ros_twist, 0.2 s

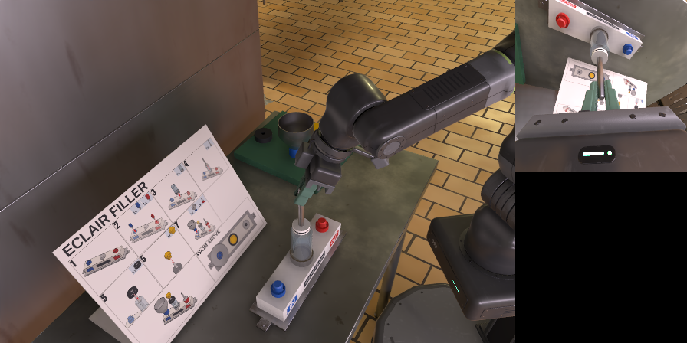R 534 15 1093, 38 -7 -92, 17 99 0, 11. Camera 625 575 1668, -2 -74 -67, -99 8 -7

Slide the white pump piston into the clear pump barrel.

twist: {linear: {x: -0.002, y: -0.003, z: -0.066}, angular: {x: 0.00, y: 0.00, z: 0.00}}
gripper: {position: 0.007}
